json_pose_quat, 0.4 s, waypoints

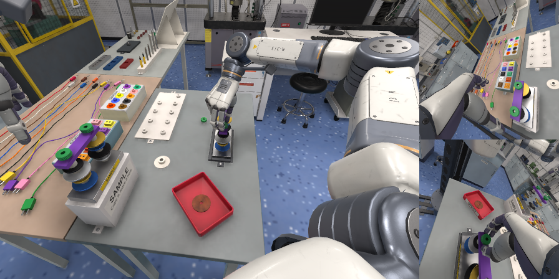R 481 -365 139, 0 -1 -100, -34 94 -1, 27, tips 14 26 124, 24 68 126, 6 67 125, -10 42 56, -22 42 51. L 524 63 328, 0 0 -100, -100 0 0, 96, tips 15 12 123, 21 -106 124, 4 -106 125, -13 -107 122, -28 -104 102. Base. Head -36 45. Camera 117 -48 538, 58 -42 -70, -58 -81 0
{"right": {"position": [0.481, -0.365, 0.139], "rotation": [0.002, 0.174, -0.985, 0.004], "gripper": 0.027, "thumb": [0.014, 0.026, 0.124], "index": [0.024, 0.068, 0.126], "middle": [0.006, 0.067, 0.125], "ring": [-0.010, 0.042, 0.056], "little": [-0.022, 0.042, 0.051]}, "left": {"position": [0.524, 0.063, 0.328], "rotation": [0.000, -0.707, 0.707, 0.000], "gripper": 0.096, "thumb": [0.015, 0.012, 0.123], "index": [0.021, -0.106, 0.124], "middle": [0.004, -0.106, 0.125], "ring": [-0.013, -0.107, 0.122], "little": [-0.028, -0.104, 0.102]}, "base": [0.000, 0.000, 0.000], "head": [-0.622, 0.777]}

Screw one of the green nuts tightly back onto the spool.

{"right": {"position": [0.483, -0.364, 0.139], "rotation": [-0.001, 0.577, -0.817, 0.001], "gripper": 0.029, "thumb": [0.014, 0.025, 0.124], "index": [0.024, 0.069, 0.126], "middle": [0.007, 0.069, 0.125], "ring": [-0.010, 0.040, 0.062], "little": [-0.022, 0.040, 0.055]}}
